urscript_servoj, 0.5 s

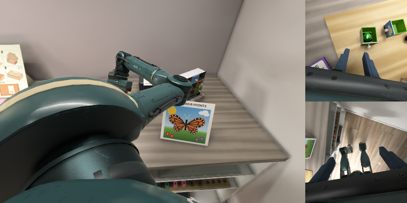R joints 127 31 -97 98 -57 98 -113, 403 -106 351, 0 0 -100, 0 -100 0, 110. L joints 73 14 91 90 -104 -101 101, 189 566 89, -46 -25 -85, -47 88 -1, 34. Torso joints 368. Base. Head 57 40. Camera 76 71 505, 42 64 -65, 84 -55 0
servoj([2.2113, 0.5420, -1.6881, 1.7044, -0.9994, 1.7118, -1.9683]) # right
rq_move(0) # right
servoj([1.2678, 0.2380, 1.5812, 1.5646, -1.8146, -1.7644, 1.7615]) # left
rq_move(177) # left
set_torso([0.368])
set_base([0.000, 0.000, 0.0000])
set_head([0.9882, 0.7048])

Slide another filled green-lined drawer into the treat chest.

servoj([1.3073, 0.4716, 1.7425, 1.3872, -1.8955, -1.7470, 1.9965]) # left
set_head([0.9871, 0.7048])
